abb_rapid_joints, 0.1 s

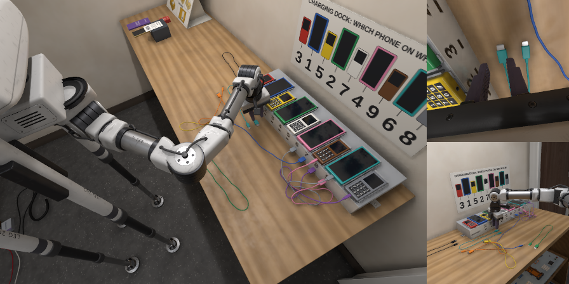R joints 58 85 -89 97 78 -86 137, 797 -97 44, 16 -3 -99, -98 15 -16, 27. Torso joints 607. Base. Camera 458 -583 737, 15 55 -82, 89 -44 -13
MoveAbsJ [58.4,84.6,-88.6,96.9,78.1,-85.8,137.3], vmax, fine, tool0;
g_MoveTo 26.8;
Set_torso [607.4];
Set_base [0.0,0.0,0.0];

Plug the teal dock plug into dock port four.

MoveAbsJ [59.1,83.3,-89.8,97.7,76.6,-85.0,137.5], vmax, fine, tool0;
